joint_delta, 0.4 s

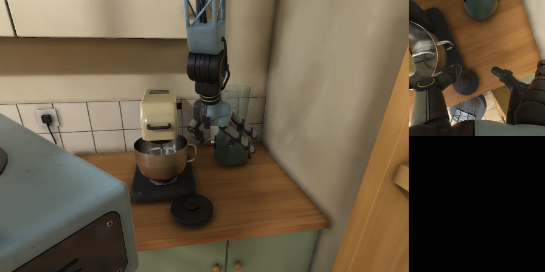R joints -6 41 6 124 -5 -9 85, 684 146 1142, 40 15 -90, 35 -94 -1, 67, tips 0 -46 176, 30 124 157, 0 44 178, -30 124 157. Torso joints 834. Camera 102 -230 1454, 75 54 -39, 59 -81 1

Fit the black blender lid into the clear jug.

R438563457571529369528501t500500500i500500500m500500500r500501500
